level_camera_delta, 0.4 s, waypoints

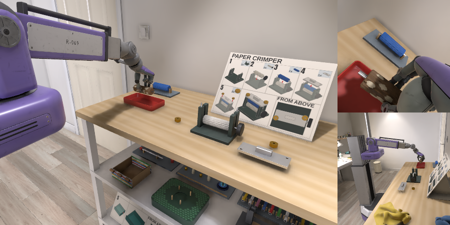R -124 337 1052, 0 100 -1, 60 0 80, 30, tips 15 24 122, 23 69 123, 7 69 123, -8 29 64, -17 31 57. Base. Camera 421, 0 41 91, 100 -1 0

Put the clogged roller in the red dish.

R501551500500500500485t502524492i498486497m499488496r500500499l501500501 B500500500
